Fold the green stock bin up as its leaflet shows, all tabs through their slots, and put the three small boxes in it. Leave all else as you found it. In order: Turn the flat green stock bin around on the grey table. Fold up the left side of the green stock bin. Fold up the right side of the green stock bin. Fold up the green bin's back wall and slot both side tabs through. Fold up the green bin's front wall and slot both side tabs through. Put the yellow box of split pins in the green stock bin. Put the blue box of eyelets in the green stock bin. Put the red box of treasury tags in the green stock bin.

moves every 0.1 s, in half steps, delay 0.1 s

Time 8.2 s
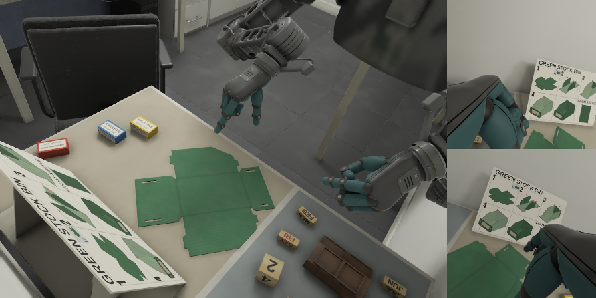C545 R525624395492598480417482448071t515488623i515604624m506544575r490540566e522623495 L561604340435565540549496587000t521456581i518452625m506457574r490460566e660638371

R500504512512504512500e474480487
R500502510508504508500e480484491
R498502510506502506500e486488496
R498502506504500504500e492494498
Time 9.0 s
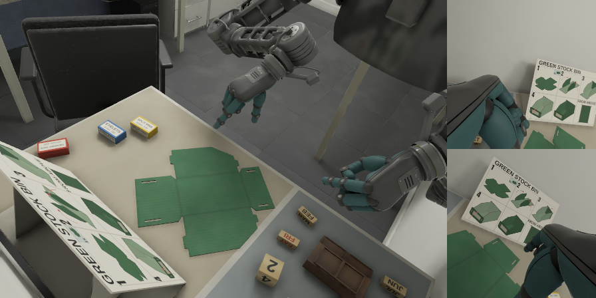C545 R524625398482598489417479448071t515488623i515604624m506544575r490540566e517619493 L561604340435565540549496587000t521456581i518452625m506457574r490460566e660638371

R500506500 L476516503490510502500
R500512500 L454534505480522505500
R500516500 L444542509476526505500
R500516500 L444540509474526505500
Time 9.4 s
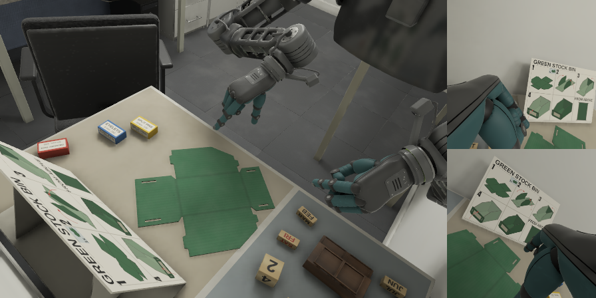C545 R524627398482598489417479448071t515488623i515604624m506544575r490540566e517619494 L554609341438567540558505581000t521456581i518452625m506457574r490460566e660638370

R500520500 L442540506474526507500
R498522500 L442540506474526507500
R500526500 L444542507474526507500
R500528502 L444542509474526505500
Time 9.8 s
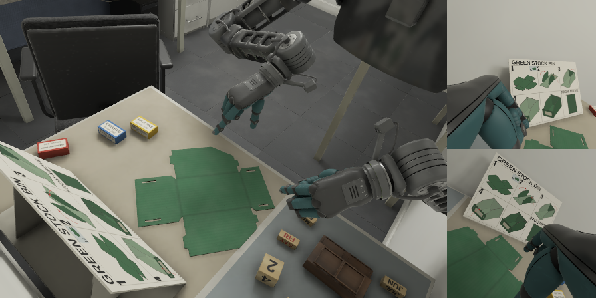C545 R524631398482598489417479448071t515488623i515604624m506544575r490540566e518620496 L542618343443572539572522566000t521456581i518452625m506457574r490460566e659637366

R500528500 L444540509476526505500
R500528500 L442540508476526507500
R500528500 L442540506474526507500
R500528500 L444542507474526505500
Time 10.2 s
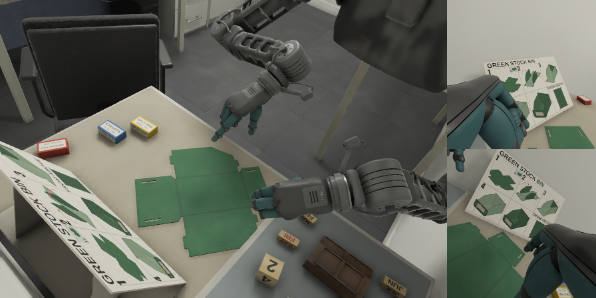C545 R524638398482598489417479448071t515488623i515604624m506544575r490540566e520620499 L530627344447577536582536545000t521456581i518452625m506457574r490460566e654634361

R500526500 L444540507476526505500
R500526500 L444540509476526507500
R500526500e500498508 L444540509474526507500
R500524502 L444542509474526505500
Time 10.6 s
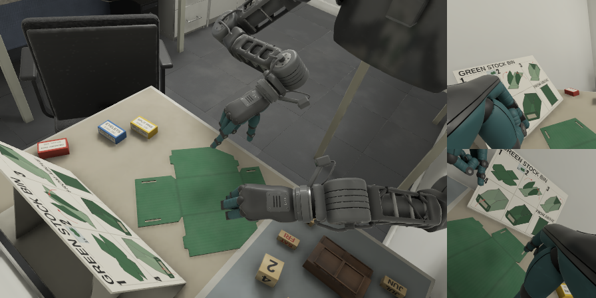C545 R524643398482598489417479448071t515488623i515604624m506544575r490540566e521621501 L518636346450581531586546520000t521456581i518452625m506457574r490460566e646629355

R498520500 L444542509474526505500
R500520500 L442540508474526505500
R500518500 L444540509474526507500e442466484
R500514500 L444540509474526507500e438466490
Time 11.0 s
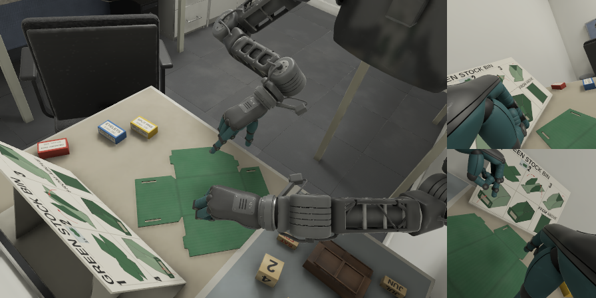C545 R524648398482598489417479448071t515488623i515604624m506544575r490540566e521621502 L505645348452584525586551494000t521456581i518452625m506457574r490460566e634623352

R500512500 L446542505474524505500
R500510502 L450538509478522503500
R500506502 L470522505486514504500
hold
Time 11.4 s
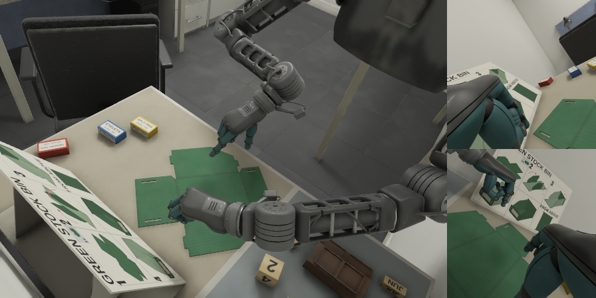C545 R524650398482598489417479448071t515488623i515604624m506544575r490540566e522621502 L494653349452586519580552471000t521456581i518452625m506457574r490460566e621618354

hold
L502500500
hold
hold
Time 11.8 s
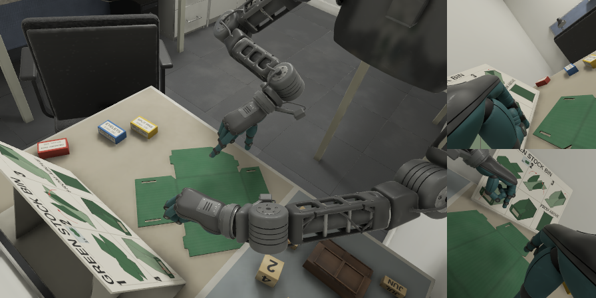C545 R524650398482598489417479448071t515488623i515604624m506544575r490540566e522621502 L494653349452586519580552469000t521456581i518452625m506457574r490460566e621618354

hold
hold
L500500502
hold
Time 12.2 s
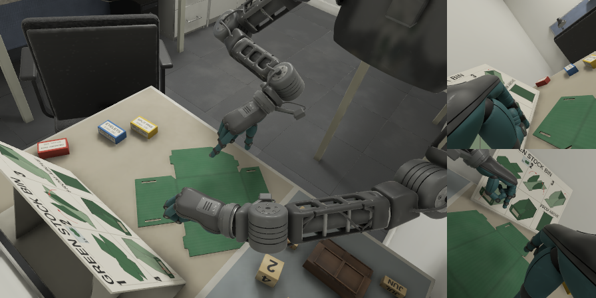C545 R524650398482598489417479448071t515488623i515604624m506544575r490540566e522621502 L494653349452586519580552469000t521456581i518452625m506457574r490460566e621618354

L500500500
hold
Le496502506
Le493508520
